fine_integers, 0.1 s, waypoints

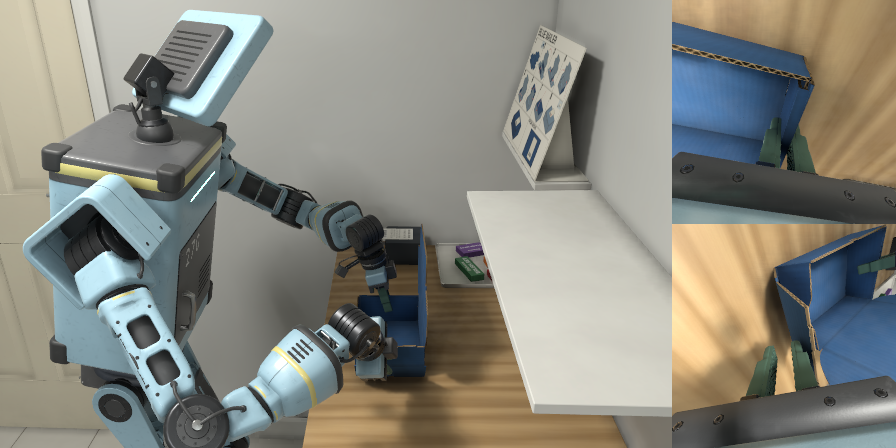R 484 -113 102, 26 58 -77, 1 80 60, 19. L 485 200 47, 26 0 -97, -2 100 -1, 9. Base. Camera 501 -1133 865, -9 91 -41, 100 9 -4
48447,-11255,10222,1334,27438,9189,1895,48478,19982,4713,-250,28818,-71,876,0,0,0

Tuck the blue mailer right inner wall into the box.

48324,-10465,10398,1375,27211,9745,4357,48498,20014,4572,-206,28822,-6,21,23,-30,5
